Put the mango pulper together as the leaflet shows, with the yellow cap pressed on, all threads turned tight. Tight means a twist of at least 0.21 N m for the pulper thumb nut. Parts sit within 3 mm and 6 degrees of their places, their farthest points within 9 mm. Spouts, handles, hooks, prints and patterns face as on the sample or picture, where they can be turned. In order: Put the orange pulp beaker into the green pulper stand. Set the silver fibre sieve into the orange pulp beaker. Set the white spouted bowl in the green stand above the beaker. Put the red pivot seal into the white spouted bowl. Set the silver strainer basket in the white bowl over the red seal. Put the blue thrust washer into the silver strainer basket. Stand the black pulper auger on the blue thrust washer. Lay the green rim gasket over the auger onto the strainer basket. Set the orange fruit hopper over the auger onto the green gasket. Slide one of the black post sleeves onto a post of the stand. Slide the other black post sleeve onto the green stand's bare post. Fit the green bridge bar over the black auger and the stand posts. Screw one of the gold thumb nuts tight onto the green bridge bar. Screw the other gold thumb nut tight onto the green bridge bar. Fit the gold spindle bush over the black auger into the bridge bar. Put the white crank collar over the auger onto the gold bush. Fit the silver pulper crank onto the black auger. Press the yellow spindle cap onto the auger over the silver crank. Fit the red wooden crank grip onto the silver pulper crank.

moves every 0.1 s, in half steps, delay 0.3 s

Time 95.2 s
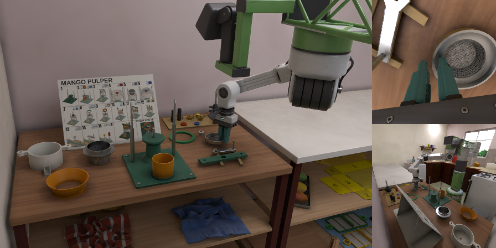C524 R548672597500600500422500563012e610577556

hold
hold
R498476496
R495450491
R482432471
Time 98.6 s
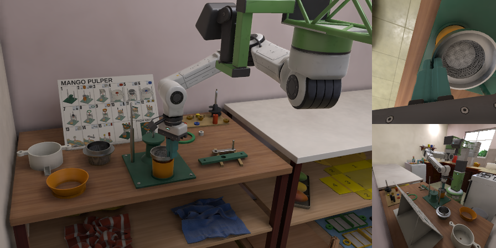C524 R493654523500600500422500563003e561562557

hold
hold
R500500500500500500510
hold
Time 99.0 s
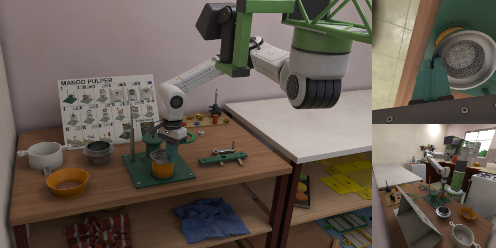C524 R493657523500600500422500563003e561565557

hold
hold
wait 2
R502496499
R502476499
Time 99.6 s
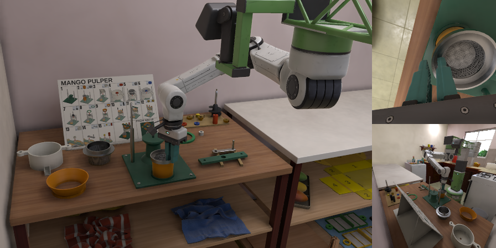C524 R493657523500600500422500563013e561565557

R500456500
R500450500
R500456500
R500472500
hold
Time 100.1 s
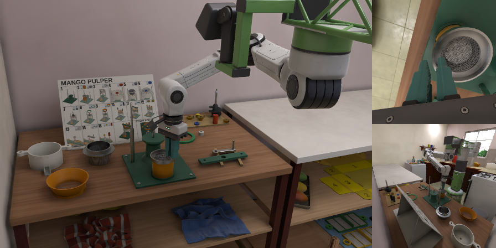C524 R493650523500600500422500563013e562560557

hold
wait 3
R500500500
hold
hold
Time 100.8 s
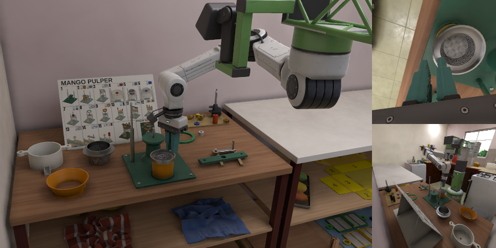C524 R493647523500600500422500563013e562558557

R500500500 B501499502
B505498506
B510495513
B515492519
B520490526
B525488532
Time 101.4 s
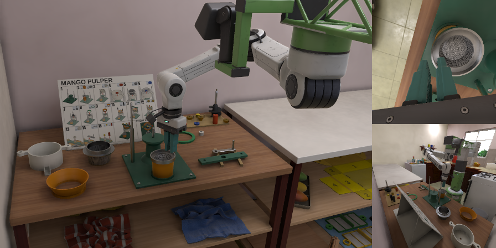C524 R492647523500600500421500562013e561558557

B529486537
B532485541
B535484545
B538483548
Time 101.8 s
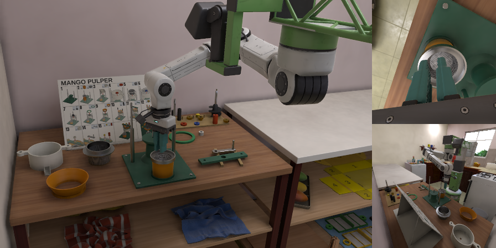C524 R481647523500600500416500555013e549558562

B539482549
B539482550
B539482550
B538482549
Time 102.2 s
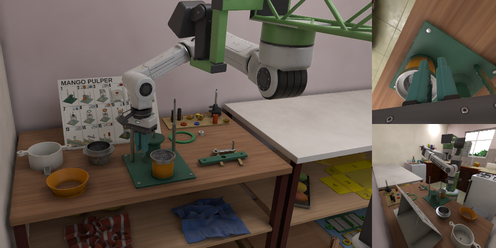C524 R465647520500600500410500543013e527558568

B537483546
B534484543
B531486539
B527487535
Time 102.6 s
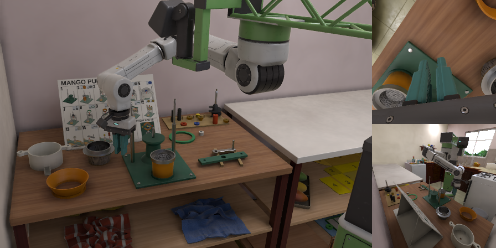C524 R446647514500600500404500527013e496558572

B523489529
B518491523
B513494517
B507496510
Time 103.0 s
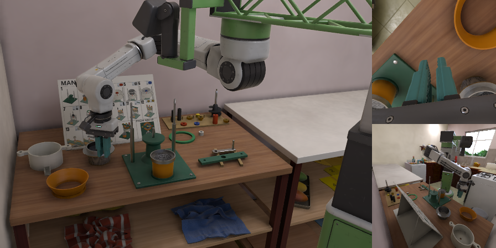C524 R435647509500600500402500517013e481558572

hold
hold
hold
hold
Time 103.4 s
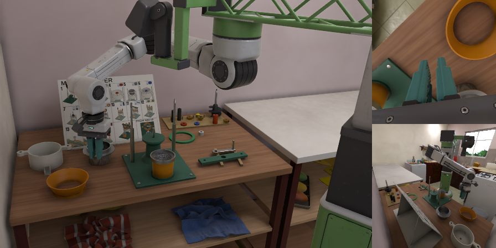C524 R430647507500600500401500513013e472558571

R493478504500502500500
R482462512500508500500
R452474530500520500500
R426500544500530500503
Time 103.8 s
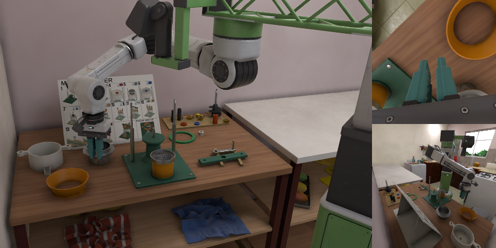C524 R431647507500600500401500513013e472558571

R410514553500536500500
R405518555500538500504
R406520557500538500500
R406522557501536502500
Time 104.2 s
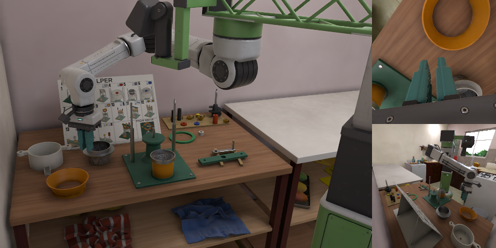C524 R419643514501600500404500529013e473557571

R406520557501536502500
R406522557501538502500
R410526553501536502500
R421532547501532502503
